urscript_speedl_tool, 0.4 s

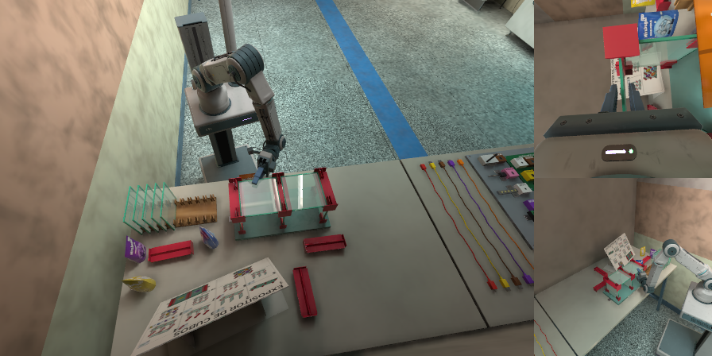R -52 799 471, -37 0 -93, 0 100 0, 20. Base. Camera 1825, -1 85 53, 100 1 0

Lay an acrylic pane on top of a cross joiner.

speedl(in_tool([0.055, -0.012, -0.098, -0.04, 0.00, -0.06]), a=5)
rq_move(210)
set_base([0.000, 0.000, 0.000])
